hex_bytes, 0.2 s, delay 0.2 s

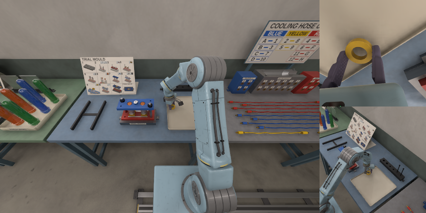R 81 583 529, 15 99 -9, -49 0 -87, 46. Base. Head 0 47. Camera 617, 0 73 68, 100 0 0

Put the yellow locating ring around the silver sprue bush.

79E8EC5A68107F97C5801800800800800800
